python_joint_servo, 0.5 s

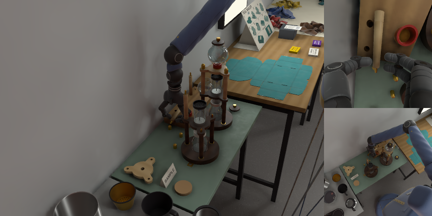R joints 80 20 -123 79 -50 -6 -36, 804 -117 0, 6 0 -100, -99 -11 -6, 29, tips 0 -27 159, 15 25 160, -15 25 160. Torso joints 932. Base. Camera 163 998 946, 44 -70 -56, -87 -50 -7
arm.servo_j([1.393, 0.358, -2.146, 1.375, -0.880, -0.107, -0.629])
arm.gripper.move(0.029)
arm.move_thumb(0.000, -0.027, 0.159)
arm.move_index(0.015, 0.025, 0.160)
arm.move_middle(-0.015, 0.025, 0.160)
torso.move(0.932)
base.move(0.000, 0.000, 0.000)

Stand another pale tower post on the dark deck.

arm.servo_j([1.381, 0.353, -2.147, 1.359, -0.870, -0.110, -0.636])
arm.gripper.move(0.021)
arm.move_thumb(0.000, -0.022, 0.159)
arm.move_index(0.015, 0.021, 0.160)
arm.move_middle(-0.015, 0.020, 0.160)
